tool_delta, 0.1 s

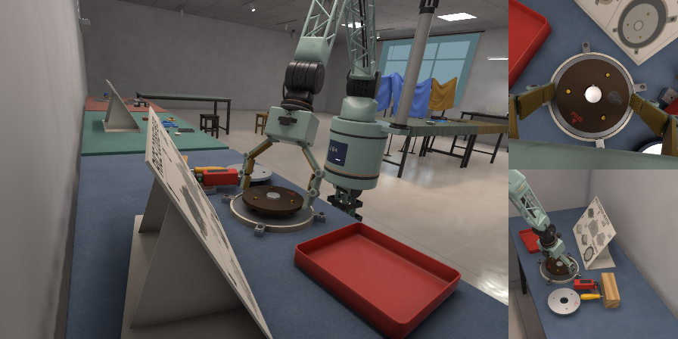R 75 300 692, -18 94 -29, -85 0 52, 176. Camera 336, 2 30 95, 100 -8 0

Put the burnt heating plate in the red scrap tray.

R507500481500500501500
